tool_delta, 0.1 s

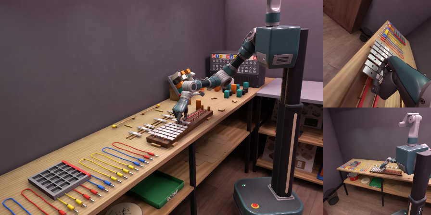R 85 613 1421, -2 100 0, -61 -1 -79, 9, tips 18 30 107, 18 62 109, 6 45 62, -10 43 56, -22 42 50. Base. Camera 670, -2 34 94, 100 6 0

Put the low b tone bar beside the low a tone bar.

R500500510500500500491t500508496i501492495m500500500r500500500l501500500 B500500500
